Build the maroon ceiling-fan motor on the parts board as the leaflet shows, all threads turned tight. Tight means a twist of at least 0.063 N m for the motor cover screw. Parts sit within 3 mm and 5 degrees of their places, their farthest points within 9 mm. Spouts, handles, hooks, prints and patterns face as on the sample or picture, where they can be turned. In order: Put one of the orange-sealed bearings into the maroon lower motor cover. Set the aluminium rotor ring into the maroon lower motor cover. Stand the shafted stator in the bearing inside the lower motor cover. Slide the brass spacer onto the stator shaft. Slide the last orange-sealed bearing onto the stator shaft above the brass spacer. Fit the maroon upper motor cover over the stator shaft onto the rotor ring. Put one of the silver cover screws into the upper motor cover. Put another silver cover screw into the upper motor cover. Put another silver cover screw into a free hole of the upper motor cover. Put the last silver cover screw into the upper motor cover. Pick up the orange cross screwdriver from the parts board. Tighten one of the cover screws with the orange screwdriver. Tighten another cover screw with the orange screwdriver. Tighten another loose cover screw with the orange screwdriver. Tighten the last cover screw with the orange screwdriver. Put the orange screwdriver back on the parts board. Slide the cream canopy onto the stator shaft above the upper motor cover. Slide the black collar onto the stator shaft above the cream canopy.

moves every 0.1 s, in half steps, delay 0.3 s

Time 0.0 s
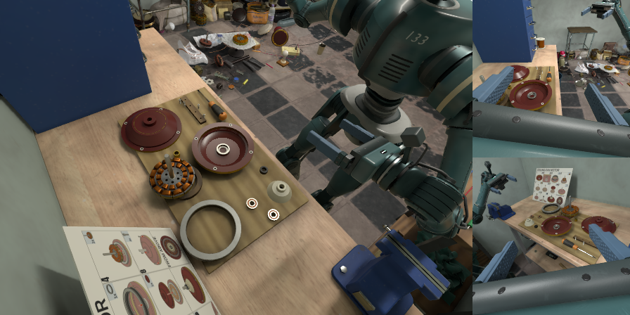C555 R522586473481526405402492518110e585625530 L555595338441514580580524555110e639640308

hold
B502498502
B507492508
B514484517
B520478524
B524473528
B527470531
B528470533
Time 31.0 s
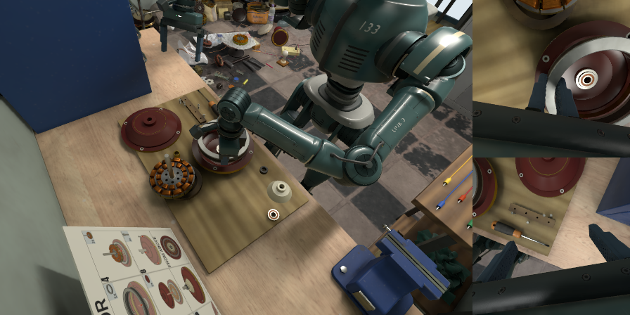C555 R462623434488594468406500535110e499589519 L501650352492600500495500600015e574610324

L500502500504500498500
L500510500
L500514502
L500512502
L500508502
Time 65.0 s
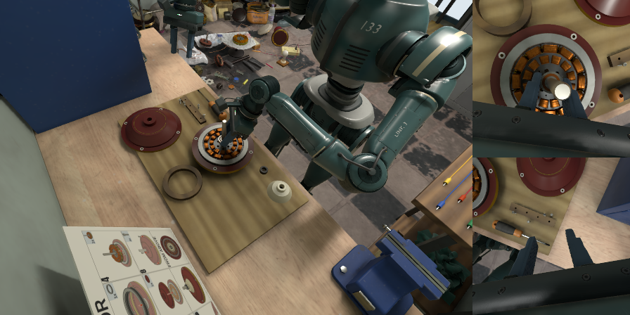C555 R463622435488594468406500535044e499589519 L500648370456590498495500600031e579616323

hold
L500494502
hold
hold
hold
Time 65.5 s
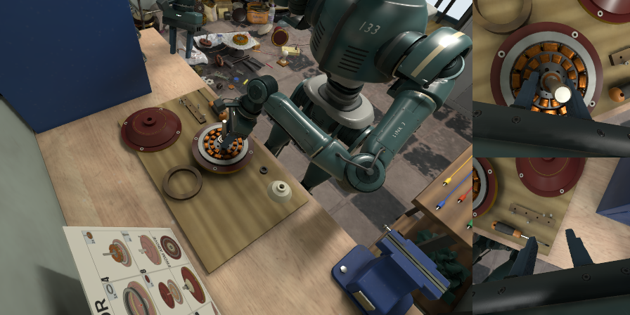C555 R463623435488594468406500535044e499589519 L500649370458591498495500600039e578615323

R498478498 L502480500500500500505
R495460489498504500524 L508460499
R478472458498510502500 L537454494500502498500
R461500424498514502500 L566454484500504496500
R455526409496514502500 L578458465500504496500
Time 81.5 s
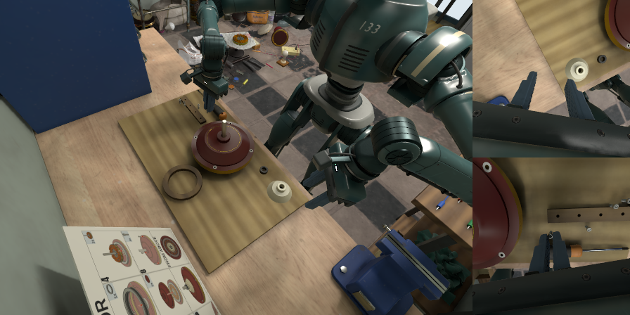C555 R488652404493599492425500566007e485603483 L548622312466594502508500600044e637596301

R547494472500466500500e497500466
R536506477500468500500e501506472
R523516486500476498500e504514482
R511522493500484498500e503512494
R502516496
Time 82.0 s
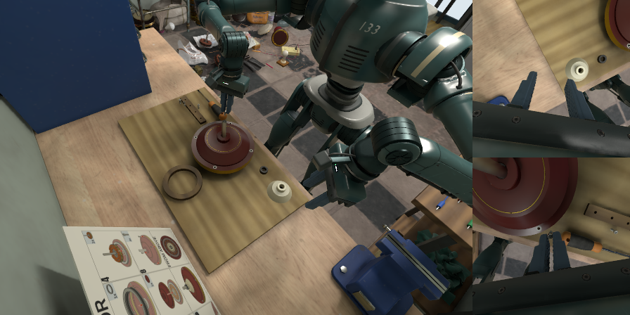C555 R503645396496599490407500537007e484600473 L548622312466594502508500600044e637597301

R500508498500498500500
R500504500
hold
hold
hold
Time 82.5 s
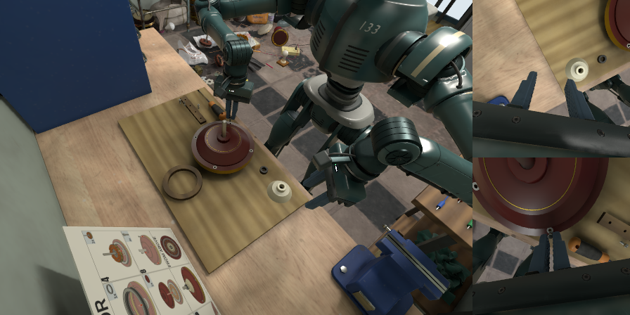C555 R506649394498599490403501524007e484602470 L548622312466594502508500600044e637596301

R502506500498500500500
R504514500
R502514500
R500510500
R500506500
hold
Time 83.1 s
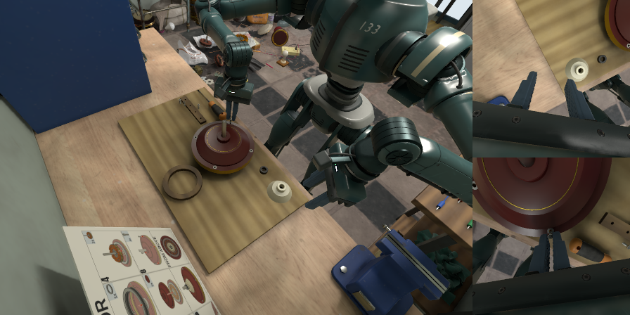C555 R506651394498599489403501524007e484603471 L548622312466594502508500600044e637596301

hold
R500504498
R500510498
R500512498
R500510500
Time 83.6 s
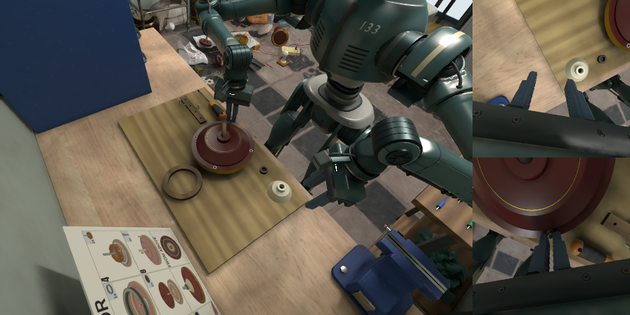C555 R507653394498599489403501524007e485604471 L548622312466594502508500600044e637596301

hold
R500502500
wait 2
R500502500500500500507
hold
R500500500
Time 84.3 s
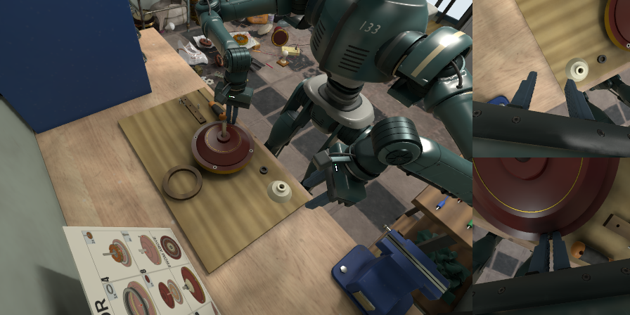C555 R507655393498599489403501524007e485605471 L548622312466594502508500600044e637596301

hold
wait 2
R498480500500502500500
R493462505502504498510
R470456523504512498500
R443462545504520498500
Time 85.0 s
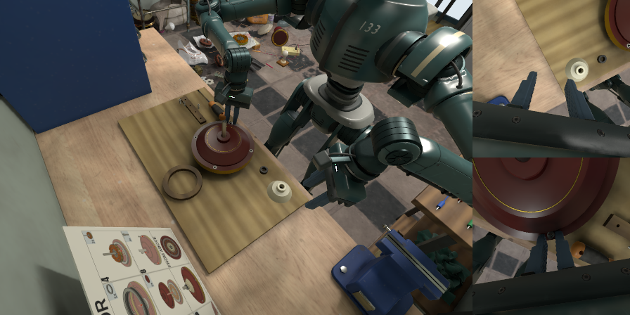C555 R507655393498599489403501524014e485605471 L548622312466594502508500600044e637596301

R430478557504524496500
R424494561506524497500
R422510559506524499500
R424524557506524499500
R439538548506524499500
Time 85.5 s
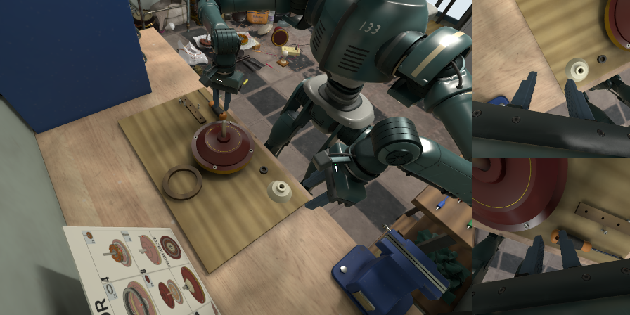C555 R496645402499600493407502538024e484599480 L548622312466594502508500600044e637596301

R456550536506520499500
R474548520504514498500
R489536507502510500500
R498520502
R500510500
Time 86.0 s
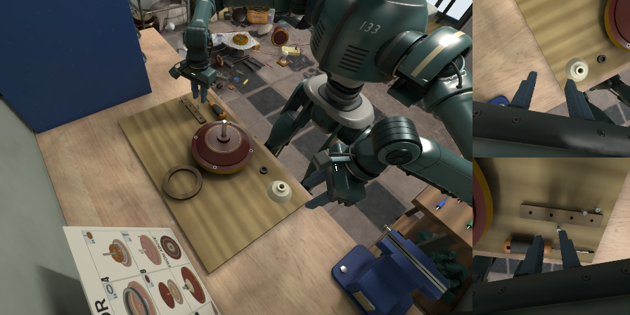C555 R478653416500600499418501557024e487600492 L548622312466594502508500600044e637596301

hold
hold
hold
R500506500
R500510500
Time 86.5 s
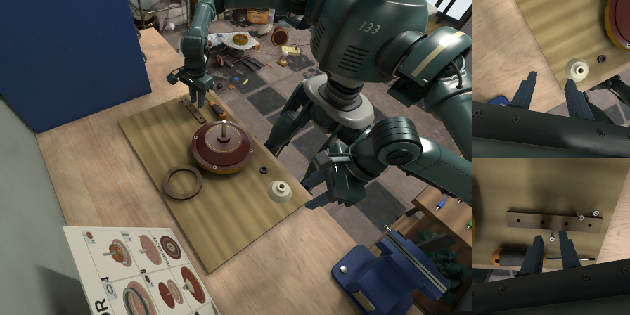C555 R476659417500600500420500561024e487602492 L548622312466594502508500600044e637596301

R500512500502500498500
R500510500
R502508500
hold
R500500500
R500498500500500500483
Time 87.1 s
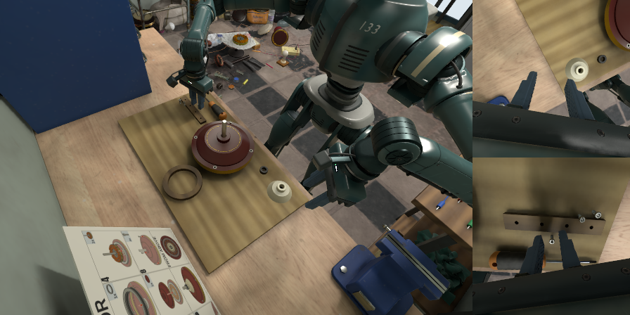C555 R476661417501600501420500561024e487603491 L548622312466594502508500600044e637596301

hold
R500500500
hold
hold
hold
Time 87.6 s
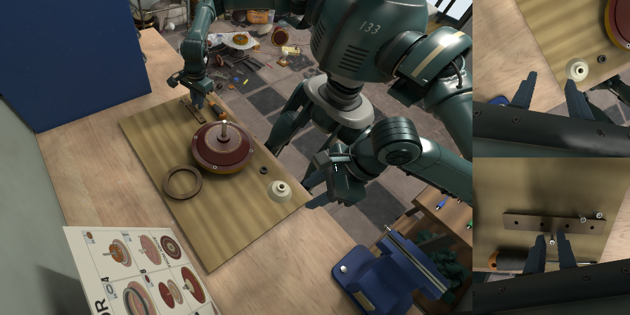C555 R476661417501600501420500561013e487603491 L548622312466594502508500600044e637596301

R500500500500500500497
hold
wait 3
R500480500
R503456494500498500500
R507440469500494500500
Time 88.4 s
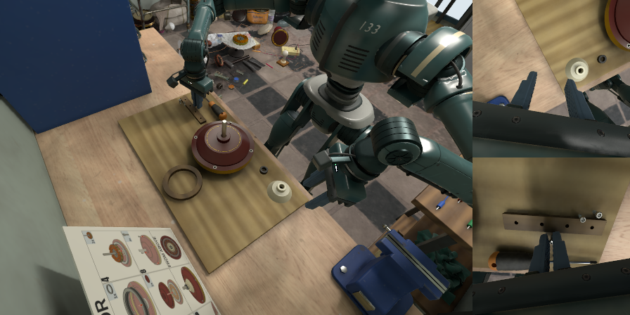C555 R476661417501600501420500561007e487603491 L548622312466594502508500600044e637596301

R516436439500488500500
R520444418500486500500
R525458408500486500500e487484410
R526468402500486500500e493484405
R526472400500486500500
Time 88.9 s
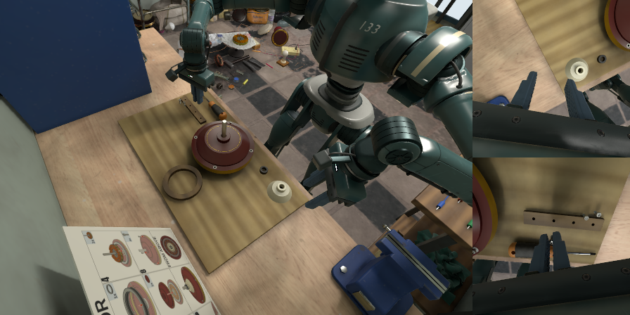C555 R478649410501600500418500557007e485600485 L548622312466594502508500600044e637596301

R526472398500488500500
R526474400498488502500
R526474400498488502500
R526476398498488500500
R526490398500486500500
